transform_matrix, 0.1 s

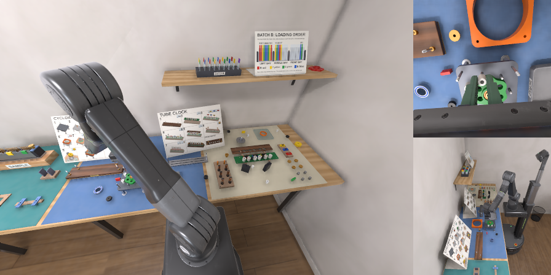R 432 331 104, 0 0 -100, -2 -100 0, 14. Base. Head -9 41. Camera -86 -10 723, 74 -11 -66, -15 -99 0
matrix: 1.000 -0.021 0.000 0.432 -0.021 -1.000 0.003 0.331 0.000 -0.003 -1.000 0.104; gripper: 0.014
base: 0.000 0.000 0.000
head: -0.149 0.722

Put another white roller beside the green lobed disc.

matrix: 1.000 -0.021 0.001 0.432 -0.021 -1.000 0.002 0.331 0.000 -0.002 -1.000 0.101; gripper: 0.000
